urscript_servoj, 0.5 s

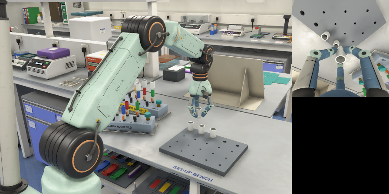R joints 4 36 73 1 63 -106, 587 -45 129, 1 0 -100, -19 98 0, 19, tips 0 -17 146, 16 9 146, -15 9 146. Torso joints 270. Base. Camera -403 -520 635, 74 56 -37, 59 -81 -4
servoj([0.0761, 0.6354, 1.2665, 0.0121, 1.0909, -1.8428])
rq_move(221)
set_thumb([0.000, -0.017, 0.146])
set_index([0.016, 0.009, 0.146])
set_middle([-0.015, 0.009, 0.146])
set_torso([0.270])
set_base([0.000, 0.000, 0.0000])

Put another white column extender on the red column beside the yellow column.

servoj([-0.1367, 0.5688, 1.3107, -0.0175, 1.1205, -1.5936])
rq_move(248)
set_thumb([0.000, 0.000, 0.137])
set_index([-0.007, -0.003, 0.132])
set_middle([0.008, -0.004, 0.131])
